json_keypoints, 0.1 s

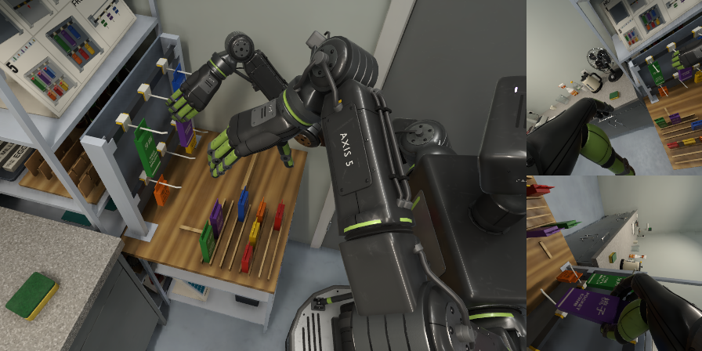R 617 -398 377, 68 -19 -71, 25 97 -2, 47, tips 15 15 125, 21 77 126, 4 78 125, -12 71 121, -28 73 110. L 422 -67 583, 0 0 -100, -100 0 0, 96, tips 15 12 123, 21 -106 124, 4 -106 125, -13 -107 122, -28 -104 102. Base. Camera 418 304 1044, -2 -59 -80, -100 -2 4
{"right": {"points": [535.2, -375.7, 461.5, 608.9, -430.6, 377.3, 625.4, -365.4, 376.1], "thumb": [15.3, 14.8, 124.6], "index": [21.1, 76.8, 125.6], "middle": [4.1, 77.5, 125.5], "ring": [-12.4, 70.7, 121.3], "little": [-27.9, 73.2, 109.6]}, "left": {"points": [422.4, -66.9, 702.6, 364.2, -66.7, 582.7, 480.2, -66.7, 582.5], "thumb": [15.0, 12.0, 123.1], "index": [21.1, -105.7, 124.2], "middle": [4.0, -106.2, 125.3], "ring": [-12.5, -106.9, 121.5], "little": [-28.1, -104.4, 102.2]}, "base": [0.0, 0.0, 0.000]}

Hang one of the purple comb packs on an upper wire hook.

{"right": {"points": [555.7, -380.3, 460.9, 631.4, -428.2, 376.8, 644.3, -377.4, 375.9], "thumb": [16.0, 24.2, 123.6], "index": [20.9, 69.9, 124.6], "middle": [4.1, 74.6, 125.0], "ring": [-12.4, 70.7, 121.4], "little": [-27.9, 73.0, 109.6]}, "left": {"points": [422.4, -66.9, 702.5, 364.2, -66.7, 582.6, 480.2, -66.7, 582.4]}}
